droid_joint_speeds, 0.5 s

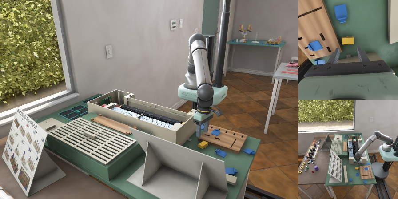R joints -23 50 9 78 -9 54 -45, 587 298 80, 0 0 -100, 98 -19 0, 56. Torso joints 498. Base. Camera 1524 642 688, -74 -54 -40, -58 82 -2

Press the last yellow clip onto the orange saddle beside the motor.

[-0.04, 0.09, -0.02, -0.08, 0.00, -0.01, 0.07, 0.49, 0.000, 0.000, 0.000, 0.000]
